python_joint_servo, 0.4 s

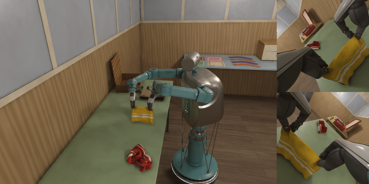R joints 99 21 -91 65 113 -59 -37, 601 -44 144, -3 1 -100, 26 97 0, 0, tips 13 35 124, 21 47 125, 6 50 125. L joints 113 -2 -105 95 83 -106 153, 462 14 144, 3 -1 -100, -51 -86 -1, 0, tips 15 -34 124, 21 -48 125, 4 -49 125. Torso joints 254. Base. Camera 701 1531 1040, -8 -90 -43, -99 11 -3
right.servo_j([1.724, 0.367, -1.582, 1.130, 1.966, -1.022, -0.652])
right.gripper.move(0.000)
right.move_thumb(0.013, 0.035, 0.124)
right.move_index(0.021, 0.047, 0.125)
right.move_middle(0.006, 0.050, 0.125)
left.servo_j([1.965, -0.030, -1.837, 1.658, 1.453, -1.858, 2.674])
left.gripper.move(0.000)
left.move_thumb(0.015, -0.034, 0.124)
left.move_index(0.021, -0.048, 0.125)
left.move_middle(0.004, -0.049, 0.125)
torso.move(0.254)
base.move(0.000, 0.000, 0.000)

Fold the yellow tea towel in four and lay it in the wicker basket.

right.servo_j([1.779, 0.384, -1.575, 1.137, 1.965, -1.026, -0.576])
right.move_thumb(0.020, 0.072, 0.105)
right.move_index(0.018, 0.023, 0.111)
right.move_middle(0.005, 0.037, 0.118)
left.servo_j([2.080, -0.009, -1.862, 1.653, 1.496, -1.802, 2.549])
left.move_thumb(0.020, -0.074, 0.104)
left.move_index(0.018, -0.022, 0.110)
left.move_middle(0.005, -0.035, 0.117)
